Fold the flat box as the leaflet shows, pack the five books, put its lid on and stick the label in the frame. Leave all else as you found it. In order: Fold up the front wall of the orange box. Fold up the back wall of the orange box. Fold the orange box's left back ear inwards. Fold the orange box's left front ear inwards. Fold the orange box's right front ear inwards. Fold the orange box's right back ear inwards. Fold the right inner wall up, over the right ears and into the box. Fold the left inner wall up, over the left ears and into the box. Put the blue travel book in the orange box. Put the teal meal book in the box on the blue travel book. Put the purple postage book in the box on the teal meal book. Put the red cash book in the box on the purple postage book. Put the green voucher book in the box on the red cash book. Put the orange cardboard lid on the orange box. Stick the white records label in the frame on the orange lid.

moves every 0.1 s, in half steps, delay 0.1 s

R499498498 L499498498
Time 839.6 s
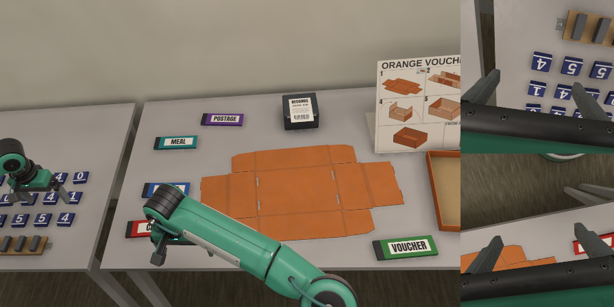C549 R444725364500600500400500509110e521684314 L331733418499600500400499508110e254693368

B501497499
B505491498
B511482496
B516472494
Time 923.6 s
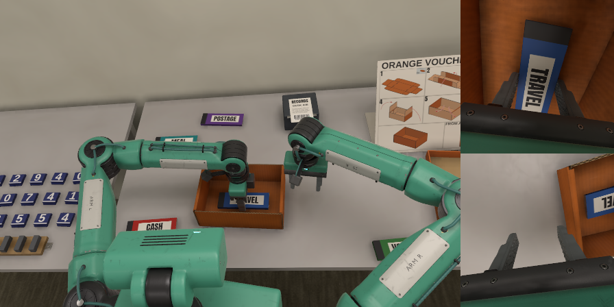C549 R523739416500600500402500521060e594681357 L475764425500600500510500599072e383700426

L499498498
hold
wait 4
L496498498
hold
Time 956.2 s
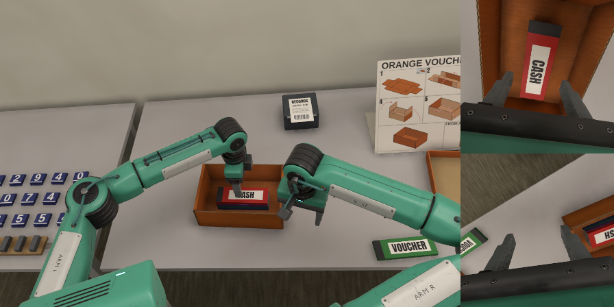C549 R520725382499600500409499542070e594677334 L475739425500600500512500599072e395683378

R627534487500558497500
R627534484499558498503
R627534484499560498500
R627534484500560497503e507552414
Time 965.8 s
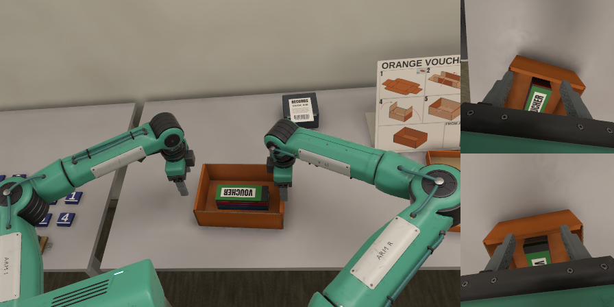C549 R511739417500600500486500401070e577669357 L437728421500600500500500600072e357673375

R627500467499500498496e563534417
R628500469e558538413
R628498469e551540414
R628498469e542540418
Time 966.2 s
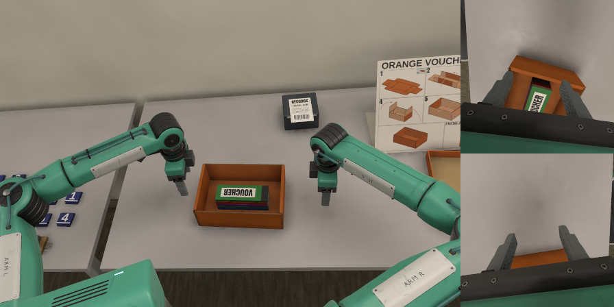C549 R539740410500600500486500401066e592677338 L437728421500600500500500600072e356673375

R628498469500502500500
R629498470
R629498470499502498496
R626498470500500497500
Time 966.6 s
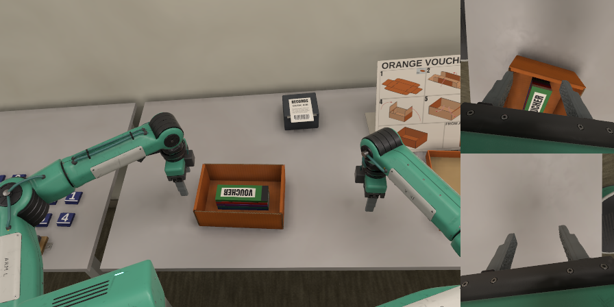C549 R567740404499600500485500401066e601687319 L437728421500600500500500600072e356674375

R628498469
R628496469
R629498470
R628498472
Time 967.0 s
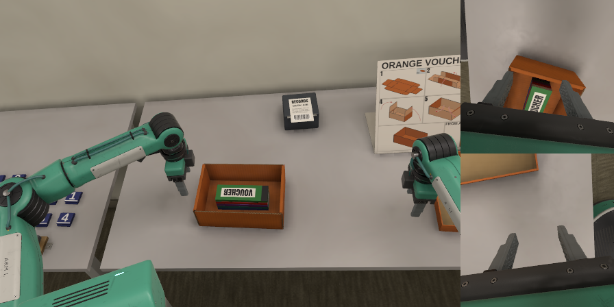C549 R595740397499600500486500401062e603694306 L437727421500600500500500600072e356674375

R628496472500502497496
R626496470e499512491
R626496470e500508503
R629496470
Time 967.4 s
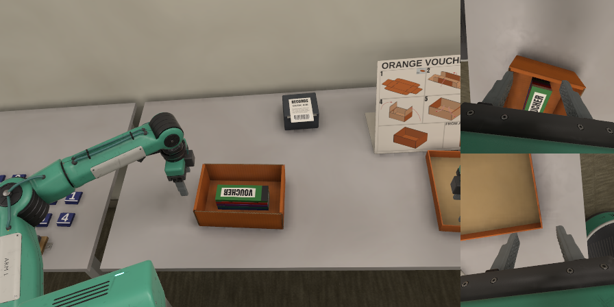C549 R622740390499600500485500401058e604698300 L437728421500600500500500600072e356674375

R620496472
R574496483
R526494496
hold
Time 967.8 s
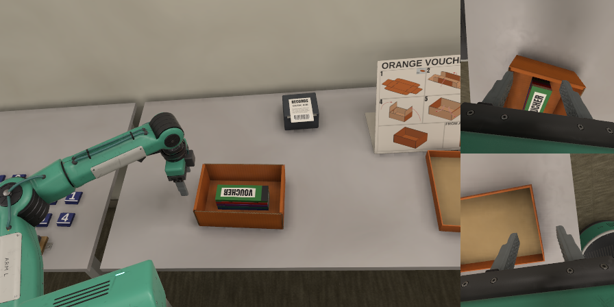C549 R643741385499600500485500401058e604697302 L438728421500600500500500600072e356674375

hold
hold
hold
R497496500
R497494500
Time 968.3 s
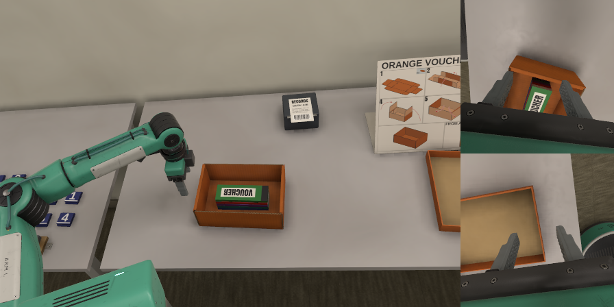C549 R643740386500600500485500401058e604697302 L437728421500600500500500600072e356674375

hold
hold
hold
R481538501500502500500
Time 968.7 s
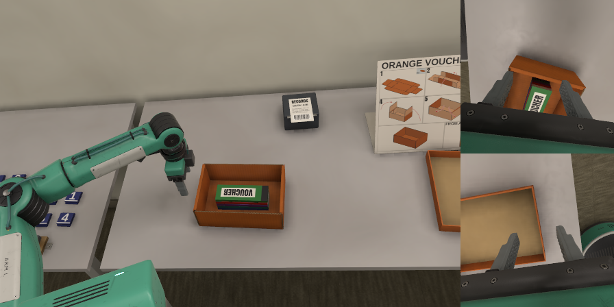C549 R642740386500600500485500401058e604697302 L437728421500600500500500600072e356674375

R467576502500502500495
R467584499500502500500
R476570500501502502488
R486560498
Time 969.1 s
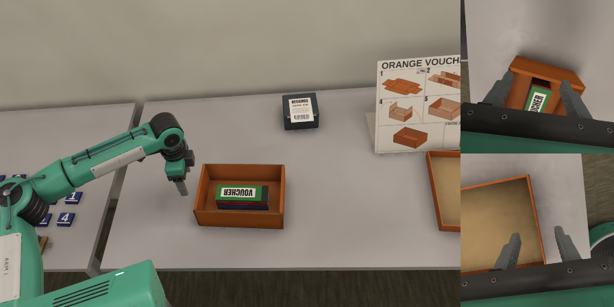C549 R636757387500600500483500401041e604698300 L437728421500600500500500600072e356674375

R495550496
R498528497
R499508498
hold
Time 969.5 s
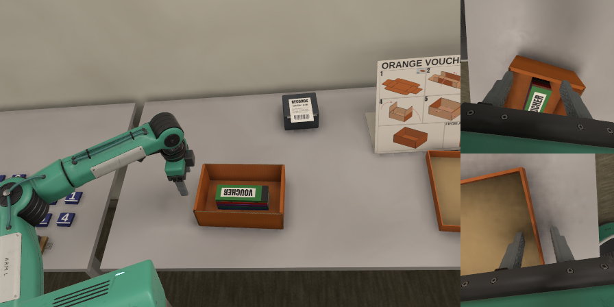C549 R636764387500600500483500401041e604698300 L437728421500600500500500600072e356674375

R499496498502500499460
hold
hold
hold
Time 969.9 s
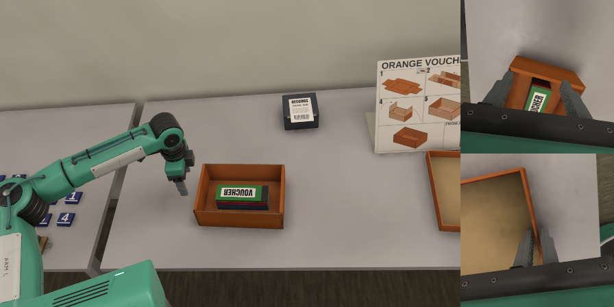C549 R636764387500600500483500401004e604698300 L437728421500600500500500600072e356674375

hold
hold
R498478497 L489490498476476498500
R498454497 L477482499451454494500
R497430500 L474480502442446488500
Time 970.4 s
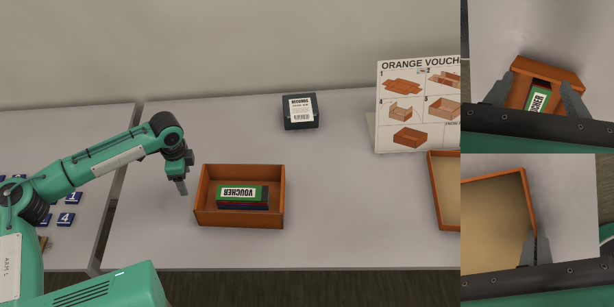C549 R636762387500600500483500401002e604698300 L437727421500600493493507600072e357674375

R496412501e499502508 L478478501443446482500
R496398498e501500514 L481474504444446477500
R490400500500496500500 L482474506447446472500
R447426512498482501500 L484472509451446466500e464550491
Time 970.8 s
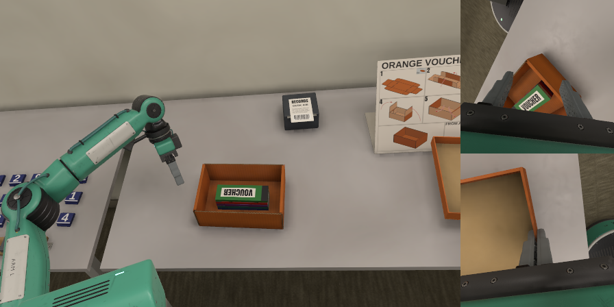C549 R636745387500600501483501401002e604698300 L432722422523587456460549577072e358683376

R399454524499466498500e499492513 L484472512455444461500e449554488
R374468530500458500500 L485470516458444456500e435558478
R372474528500456503500 L484470519463446453500e433582472
R374472530500456503500 L485464521470446448500e436616463
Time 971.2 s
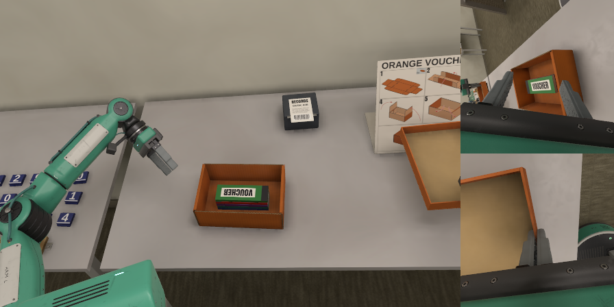C549 R619734392501600500504500400002e604698302 L429717425564557448455582536072e346694374

R372472528500456500500 L482468523474444444500e442638451
R372474528500458500500 L479470525481444442500e455644441
R372474531501458502500 L477468526484448445500e468626439
R374474530500456503500 L482478516491468464500
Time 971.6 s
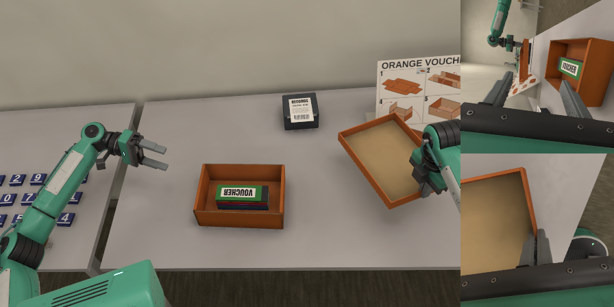C549 R589727399501600500539499408002e603690311 L425709432597511478489599503072e331726360

R375472529500456503500 L492490503499488486500
R374472530501458502500
R374472530501458502500
R372472528501458502500e466446576
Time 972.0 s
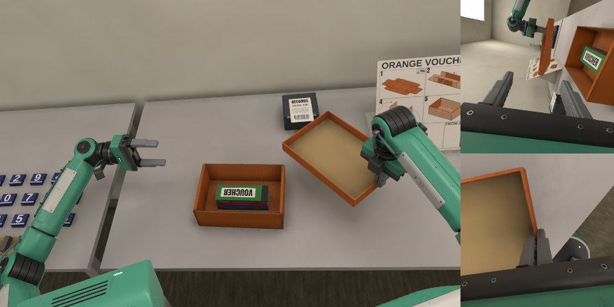C549 R565723405501600500563499423002e600684321 L424707433599500487500600500072e331730358

R371472530501458502500
R374470530501458502500
R374472530501456502500
R374470530500456500500e438450582
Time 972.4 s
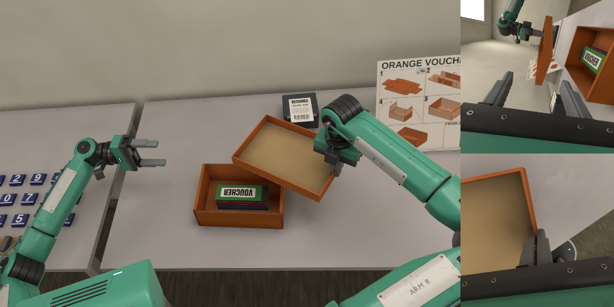C549 R538717412501600500584499446002e592673338 L424707433599500487500600500072e331730358

R374470530500458500500
R375470529501458502500
R383474526501460502500
R426484514501476502500
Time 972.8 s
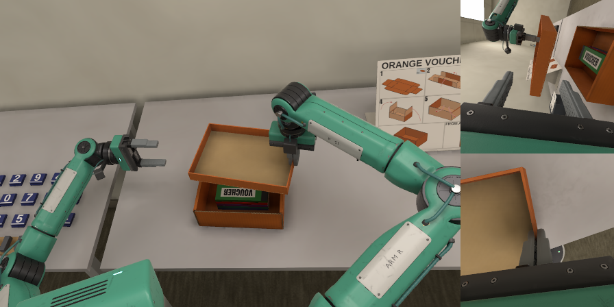C549 R512712419501600499597499476002e578664355 L424707433599500487500600500072e331730358

R472492503501492502500
R500498497 L502498496
hold
hold
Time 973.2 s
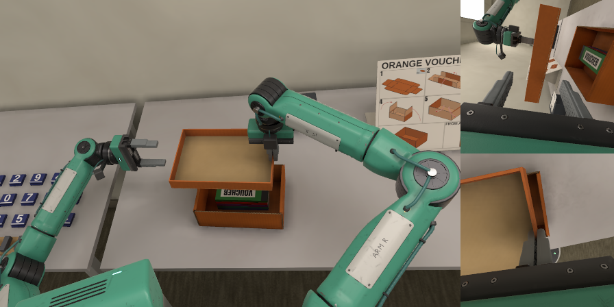C549 R502710421500600500599500487002e572662360 L424707433599500487500600500072e331730358

hold
L500498497
R500498497
hold
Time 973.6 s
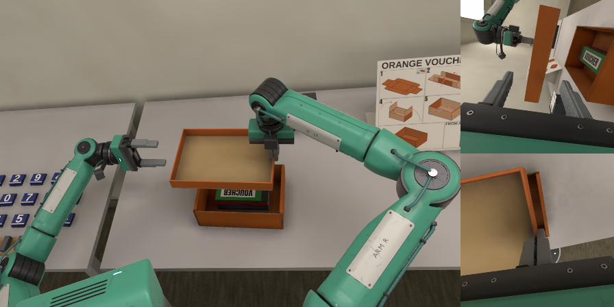C549 R502710422500600500599500487002e572662360 L424707433599500487500600500072e331730358

R500498497
hold
hold
L541502485
L578506475500500500490
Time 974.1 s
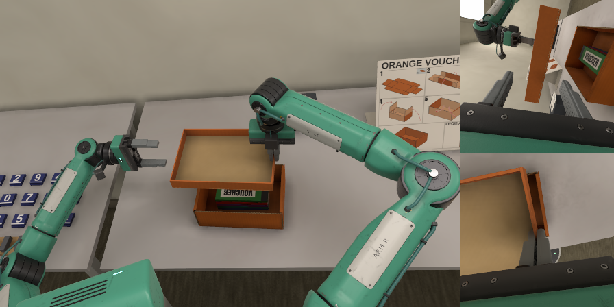C549 R502710422500600500599500487002e572662360 L424707433599500487500600500072e331730358

L581506478
L555502487e524502512
R498498497 L529498492
hold
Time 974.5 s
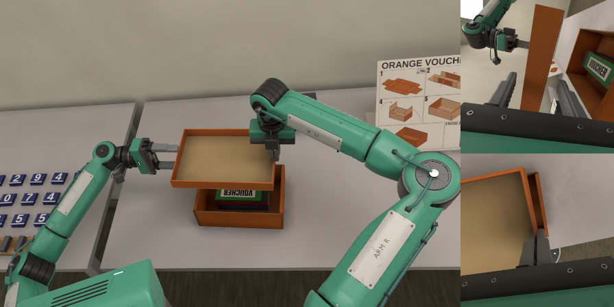C549 R503710422500600500599500487002e572662360 L439709429599500487500600500062e336732360

hold
L499498498500500500462
L499498498
hold
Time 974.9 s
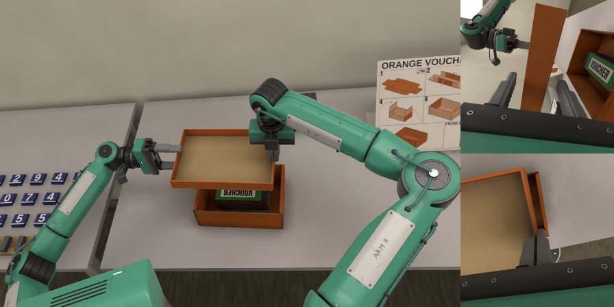C549 R502710421500600500599500487002e572662360 L440709429599500487500600500050e336732360

hold
hold
hold
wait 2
R499498498500500500528
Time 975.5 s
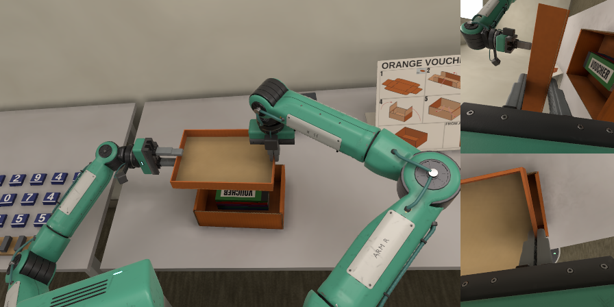C549 R502710421501600500599499487002e572662360 L440709429599500487500600500032e336732360

hold
hold
hold
R498476497501500502510
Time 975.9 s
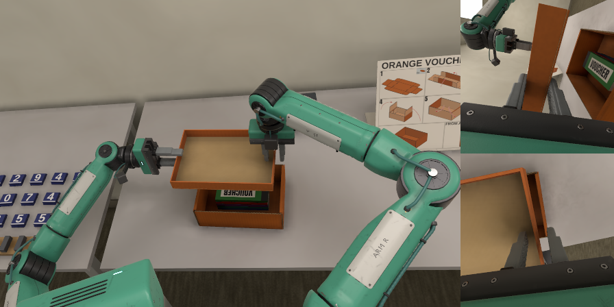C549 R502710422501600500599499487030e572662361 L440709429599500487500600500031e336732360

R498440497e489474498
R493432487497480500506
R487456472492444499500
R482484461489418498506
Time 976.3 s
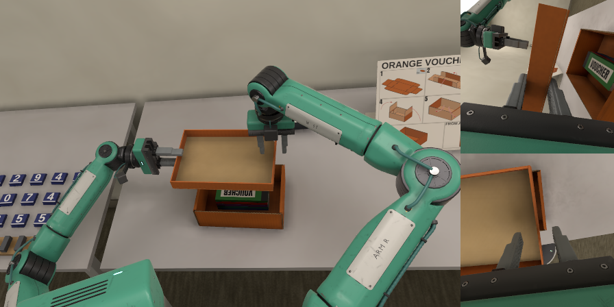C549 R501700419501600497600499505046e570658360 L440709429599500487500600500031e336732360

R481494460489408498500
R481494460489408495506e485498513 L499498498522500496500
R482494459490408493500e482494513 L498498497566500492500
R483492460491408491506e483488510 L499498496595500488500
